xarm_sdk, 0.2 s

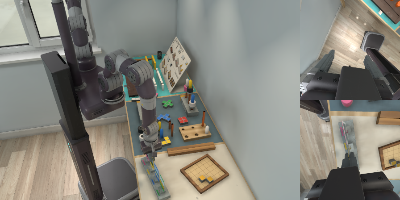R 104 -475 927, 0 1 -100, 98 -20 0, 4. L 173 527 1133, 0 0 -100, 0 -100 0, 94. Base. Camera -338 -1222 1978, 41 68 -61, 84 -54 -4
right.set_servo_cartesian([104.2, -475.4, 926.8, -179.8, -0.6, 78.5])
right.set_gripper_position(38)
left.set_servo_cartesian([172.6, 527.4, 1132.8, 180.0, 0.1, 0.0])
left.set_gripper_position(850)
base.move(0.0, 0.0, 0.0)

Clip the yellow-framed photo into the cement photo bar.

right.set_servo_cartesian([103.7, -474.3, 917.0, -179.8, -0.5, 78.5])
right.set_gripper_position(41)
left.set_servo_cartesian([172.4, 528.0, 1132.9, 179.9, 0.0, 0.0])
base.move(-0.1, 0.0, 0.0)
